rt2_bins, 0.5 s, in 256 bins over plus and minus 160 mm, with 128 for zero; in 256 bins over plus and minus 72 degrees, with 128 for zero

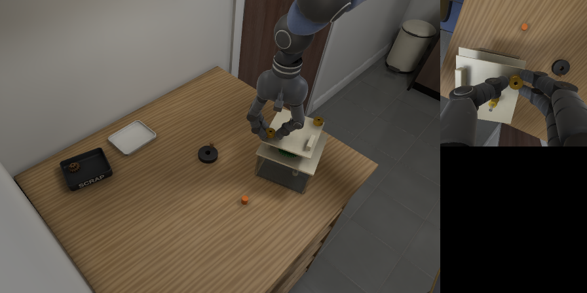R 640 -116 174, 0 0 -100, 93 37 1, 17, tips 0 -19 177, 15 21 178, -15 20 178. Base. Camera 386 428 754, 41 -53 -74, -77 -63 3

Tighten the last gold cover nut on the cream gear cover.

0 129 126 130 127 128 196 205 128 123 128 128 131 128 128 133 128 128 128 128
